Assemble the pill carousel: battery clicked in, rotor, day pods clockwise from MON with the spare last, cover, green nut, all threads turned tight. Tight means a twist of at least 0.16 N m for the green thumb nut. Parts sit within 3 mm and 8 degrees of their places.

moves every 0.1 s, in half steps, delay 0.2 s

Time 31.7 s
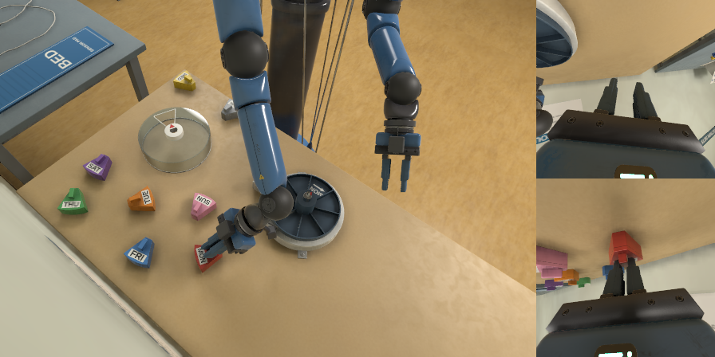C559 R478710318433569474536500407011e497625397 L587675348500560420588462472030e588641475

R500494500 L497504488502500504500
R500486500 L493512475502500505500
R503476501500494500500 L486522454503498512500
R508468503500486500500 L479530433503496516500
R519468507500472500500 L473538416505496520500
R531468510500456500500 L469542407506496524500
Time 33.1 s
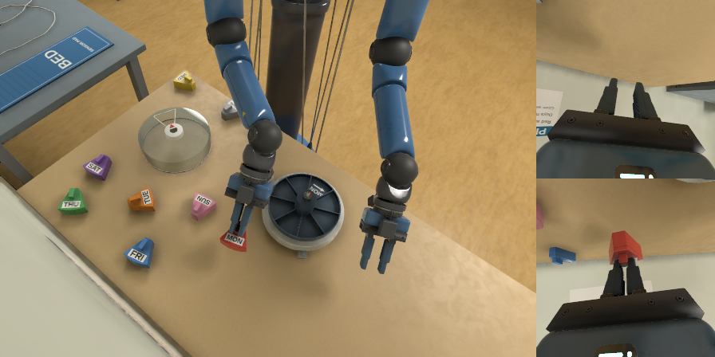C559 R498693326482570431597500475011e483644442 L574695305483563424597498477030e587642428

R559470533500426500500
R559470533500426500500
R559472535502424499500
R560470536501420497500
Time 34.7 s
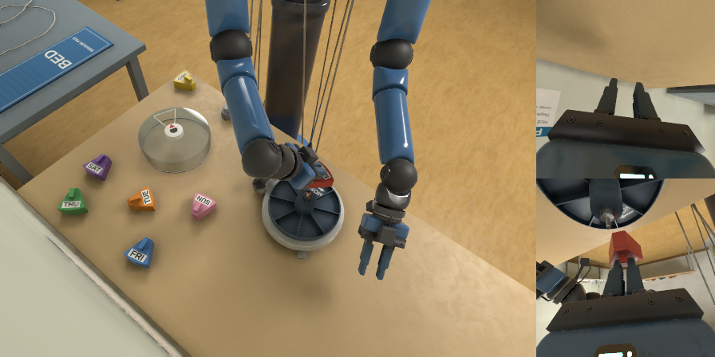C559 R546678361560569540443501582011e489637415 L573696303482563425597500477030e587641426

R508560512501480502500
R502554505500492500500
R498540501498498501500
R500524500
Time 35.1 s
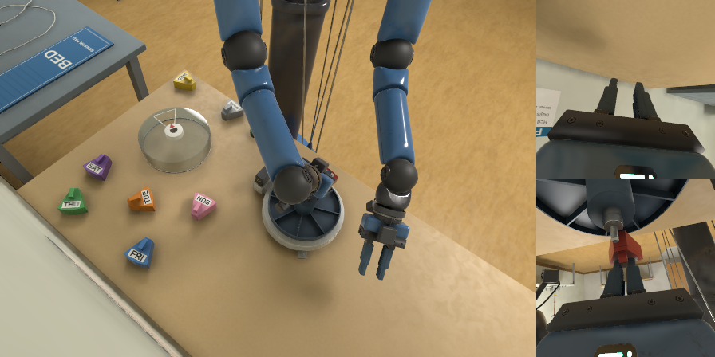C559 R550690366544569558420500561011e497631405 L573696303482563425597500477030e587641426

R500512500
hold
hold
hold
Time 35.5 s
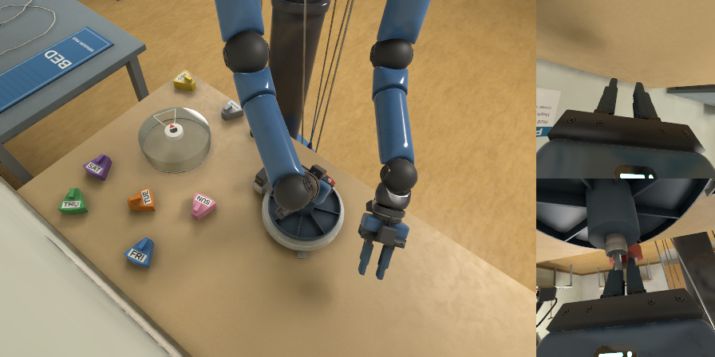C559 R550696367543569558420500560011e498629403 L573696303482563425597500477030e587641426

R499500498
R499502498
R499506498
R500508500
R500508500
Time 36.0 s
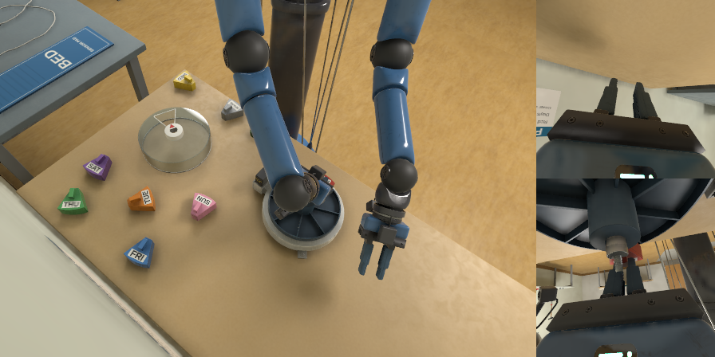C559 R550696366543569558420500560011e498629403 L573696303482563425597500477030e587641426

R500508500
R500508500
R501510502
R500508500
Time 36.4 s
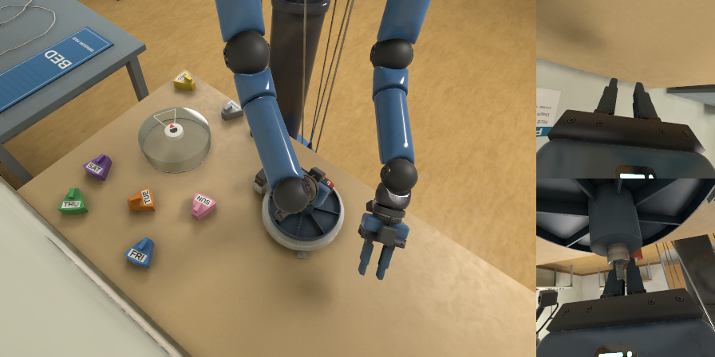C559 R550698366543569558420500560011e498628401 L573696303482563425597500477030e587641426

R500508500
hold
hold
hold
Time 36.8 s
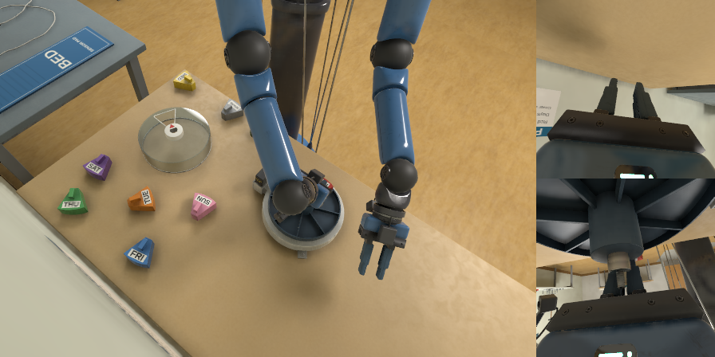C559 R550700366543569558420500560011e499627400 L573696303482563425597500477030e587641426

R500500500502500499510
hold
hold
hold
R501498502
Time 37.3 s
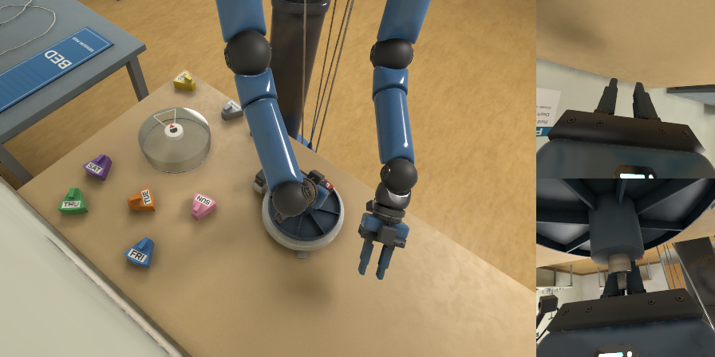C559 R550700366543569558420500560014e499626400 L573695303482563425597500477030e587641426

R501492502
R500484500499500498509
R498474501
R498464501
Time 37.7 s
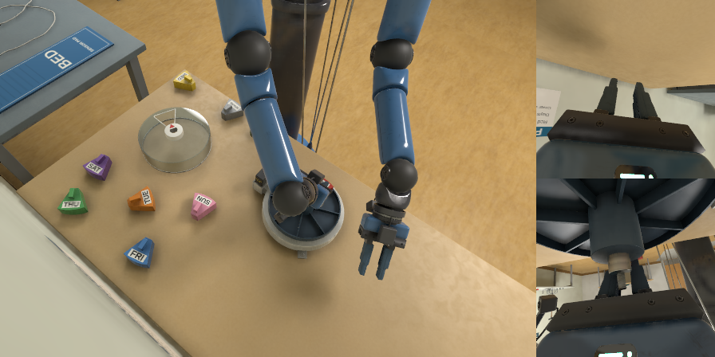C559 R550700366543569558420500560021e499627400 L573696303482563425597500477030e587641426

R500458500
R500460500
R501468502
R501480502
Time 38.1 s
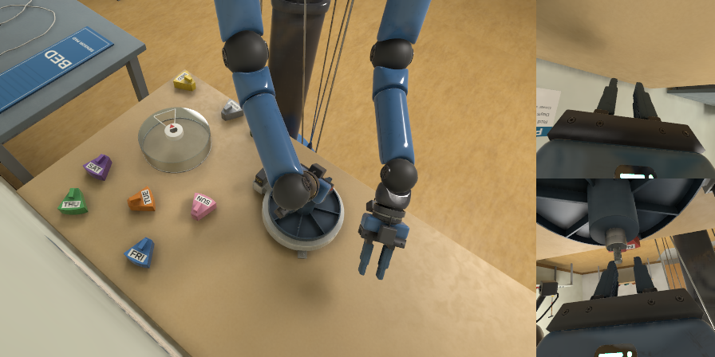C559 R550693366544569558420500560030e497630404 L573696303482563425597500477030e587641426

R500490500
hold
R500500500
hold
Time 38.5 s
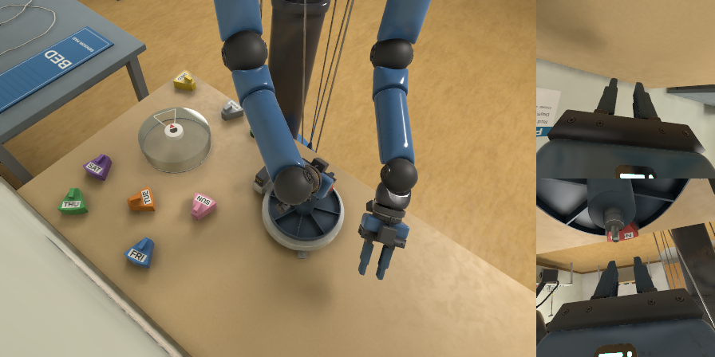C559 R550688366544569558420500560030e497631405 L573696303482563425597500477030e587641426

R498498501500504504500
R495496498500514511500
R489496496505530520500
R480492494508548532500
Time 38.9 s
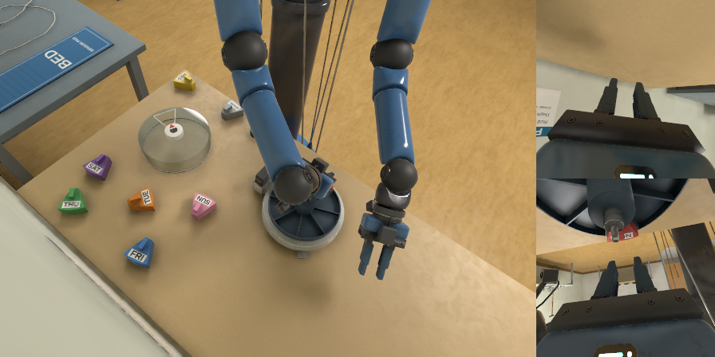C559 R549688366544569558421499561030e496631406 L573696303482563425597500477030e587641426

R472488491509564540500
R468488488510576542500
R468490488509584540500
R468492488509588535500
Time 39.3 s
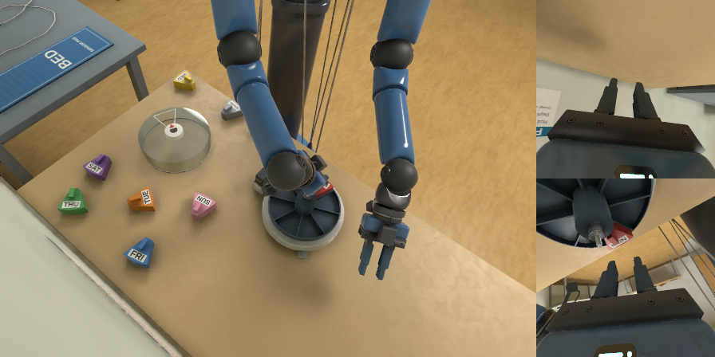C559 R545686364545577545449481584030e493635413 L573696303482563425597500477030e587641426

R466494489511588528500
R466494487511590524500
R467494486511592519500 L492498501
R466494487508592512500 L477496502
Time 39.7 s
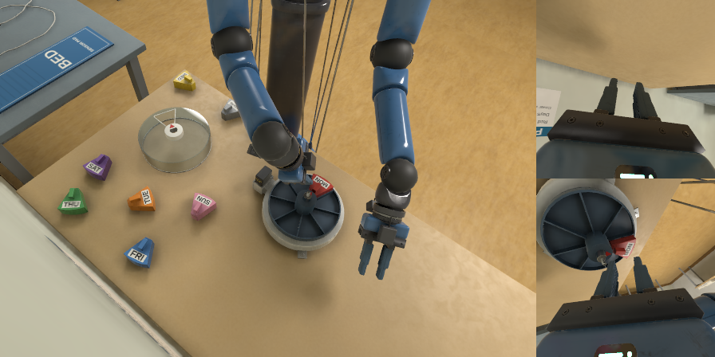C559 R538684362545587521517469593030e488640425 L573696303482563425597500477030e587641426

R465494485507594506500 L451492504
R463494486505594502500 L422484507
R463492486505594496500 L397480509
R463492486501594488500 L382478511
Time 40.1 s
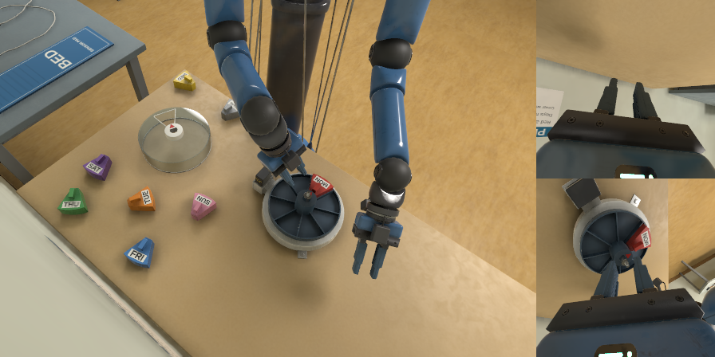C559 R530683358542591495577468556030e484643437 L568695304482563425597500477030e585641426

R463492486501592482500 L380480512
R464490488498590477500 L388486509
R463490486496588471500 L407492507
R463490486495586465500 L437498506
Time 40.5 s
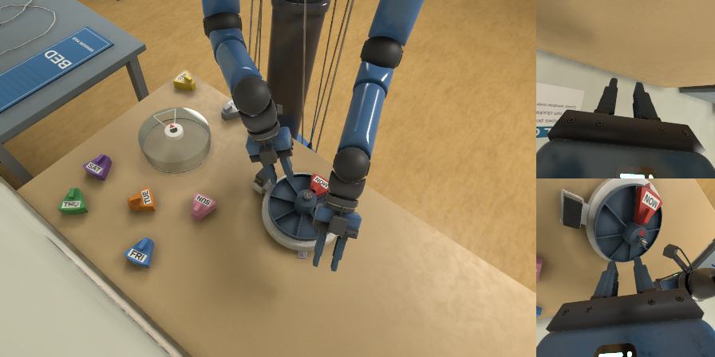C559 R522681355535588469591460491030e480644449 L543690306483563424597500477030e579641425

R461488487493584459500 L464500503498502501500
R462488489490582454500 L486500502
R464486488489576450500
R465488490489566450500
